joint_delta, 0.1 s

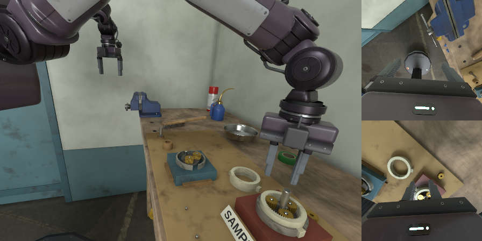R joints 13 117 -66 62 -55 46 69, 150 -784 91, 0 0 -100, -20 -98 0, 36. L joints 131 -3 -117 70 -78 48 159, 511 -34 240, 0 0 -100, 0 -100 0, 110. Torso joints 715. Base. Camera -197 -670 291, 90 30 -31, 33 -94 6

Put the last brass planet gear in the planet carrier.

R385430541355527571498500 L500501500501500500500500 B500500500
